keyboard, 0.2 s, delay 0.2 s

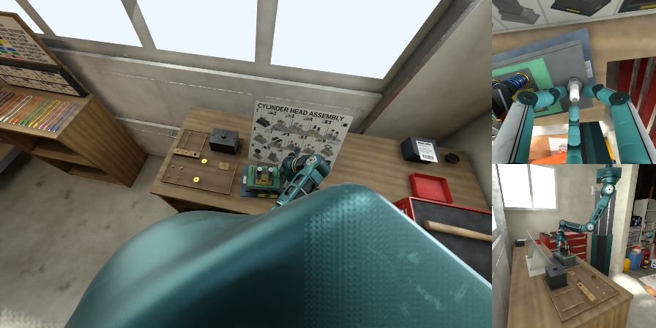R 183 760 332, 0 100 0, 66 0 -75, 31, tips 0 -23 152, 21 12 153, -20 12 152. Base. Head -39 61. Camera 1710, 0 88 48, 100 0 0

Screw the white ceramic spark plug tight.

> a17 w21 x2 thumb 0 2 0
